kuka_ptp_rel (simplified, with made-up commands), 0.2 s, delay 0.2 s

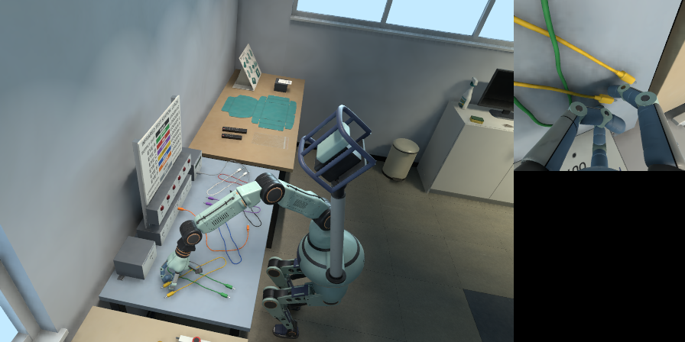R joints -34 38 69 0 40 -17, 567 415 13, 26 31 -91, 59 70 40, 32, tips 0 27 108, 20 11 147, -19 11 147. Torso joints 104. Base. Camera 212 1174 1236, 6 -79 -61, -98 -16 10

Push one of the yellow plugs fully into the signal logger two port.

PTP_REL {A1 0.01, A2 0.05, A3 -0.01, A4 0.01, A5 -0.03, A6 -0.01}
GRIP(32.5)
SET_index({index_x -1.2, index_y 0.3, index_z 0.8})
SET_middle({middle_x -1.1, middle_y -0.3, middle_z -0.1})
